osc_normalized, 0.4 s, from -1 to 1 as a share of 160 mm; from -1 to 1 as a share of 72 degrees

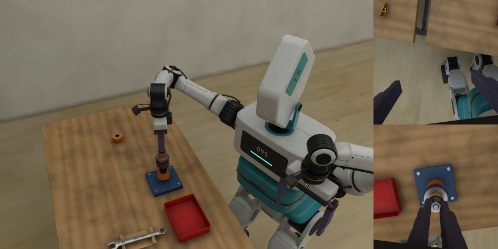R 351 -328 209, 0 0 -100, -57 -82 0, 16. L 279 247 300, 0 0 -100, 0 -100 0, 128. Base. Camera 924 501 1129, -50 -59 -63, -76 65 0

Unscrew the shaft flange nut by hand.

[0.000, 0.000, 0.002, 0.000, 0.001, 0.566, 0.48, 0.000, 0.000, 0.000, 0.000, 0.000, 0.000, -1.00, 0.000, 0.000, 0.000]
